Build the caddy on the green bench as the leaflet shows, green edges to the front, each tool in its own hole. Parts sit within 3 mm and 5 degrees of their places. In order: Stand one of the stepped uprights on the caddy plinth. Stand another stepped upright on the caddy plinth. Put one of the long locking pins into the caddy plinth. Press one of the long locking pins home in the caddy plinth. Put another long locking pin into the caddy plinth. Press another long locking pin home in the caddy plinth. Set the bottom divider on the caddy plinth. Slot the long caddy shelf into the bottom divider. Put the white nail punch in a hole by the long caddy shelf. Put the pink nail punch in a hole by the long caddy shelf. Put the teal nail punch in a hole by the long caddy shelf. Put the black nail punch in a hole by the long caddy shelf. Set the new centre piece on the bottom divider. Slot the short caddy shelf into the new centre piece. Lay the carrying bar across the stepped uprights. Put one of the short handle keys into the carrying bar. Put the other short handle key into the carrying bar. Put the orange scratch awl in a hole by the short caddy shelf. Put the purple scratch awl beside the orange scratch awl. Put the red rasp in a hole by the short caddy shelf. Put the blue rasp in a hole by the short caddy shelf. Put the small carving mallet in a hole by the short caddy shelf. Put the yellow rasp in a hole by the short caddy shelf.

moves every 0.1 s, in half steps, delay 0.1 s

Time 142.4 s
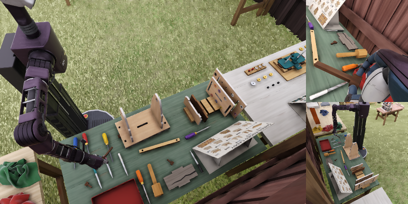C561 R427773311523594525584494445011t516523591i514554592m505538552r491536547l482535542e385671315

R471424481501538512500
R465422489503538513500
R456424498504536513500t500522487r500501500
R451426504505534516500
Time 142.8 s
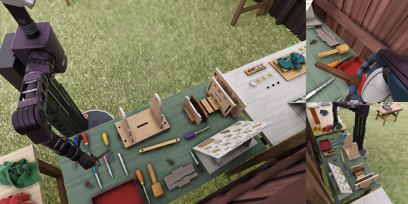C561 R421759309522595522569501428011t515523591i514554592m505538552r491536547l482535542e392653321

R453436510506530514500
R461450512505522512500
R476474508504512506500
R491490504
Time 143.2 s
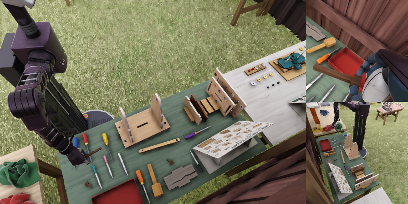C561 R413749310518596521556508418010t514523591i514555592m505538552r491536547l482535542e394641328

hold
hold
B501500500
B505502499
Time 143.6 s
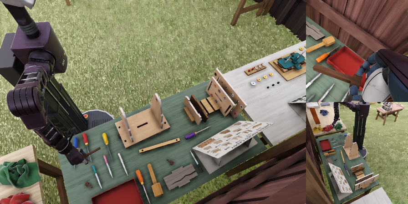C561 R413749310518596522556508418010t514523591i514555592m505538552r491536547l482535542e394640328

B510504498
B516506497
B522508496
B527510496
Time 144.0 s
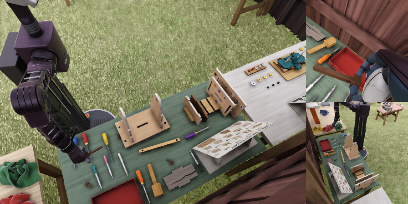C561 R418749313518596522555508417010t514523591i514555592m505538552r491536547l482535542e399640331

B532511495
B537513494
R502500501 B542515492
B545517492
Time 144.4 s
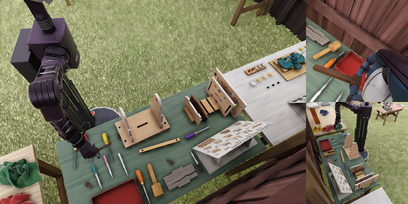C561 R430749318518596521554508416010t514523591i514555592m505538552r491536547l482535542e412640337

B549518491
B554519491
B557520490
B560522490
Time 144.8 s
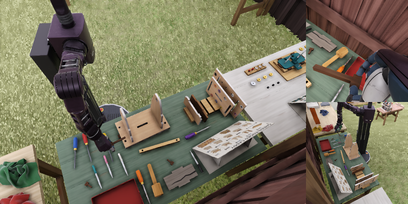C561 R449749327519596521552508415010t514523591i514555592m505538552r491536547l482535542e431641346

B562523489
B565523489
B567524488
B569524488
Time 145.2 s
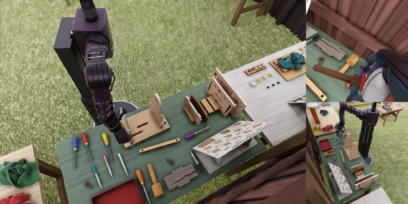C561 R472749337520596520549508413010t514523591i514555592m505538552r491536547l482535542e455641356

B569524488
B570525488
B569525488
B569525488
